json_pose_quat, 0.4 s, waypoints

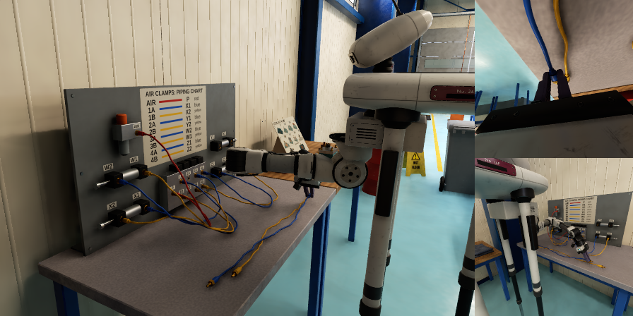R 458 -358 909, 0 -49 -87, 100 0 0, 14. Base. Camera 63 1070 1443, 46 -85 -24, -88 -48 1
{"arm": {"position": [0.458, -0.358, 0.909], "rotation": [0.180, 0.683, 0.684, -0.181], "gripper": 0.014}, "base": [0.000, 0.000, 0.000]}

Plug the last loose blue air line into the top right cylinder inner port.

{"arm": {"position": [0.567, -0.352, 0.984], "rotation": [0.218, 0.502, 0.826, -0.131], "gripper": 0.000}}
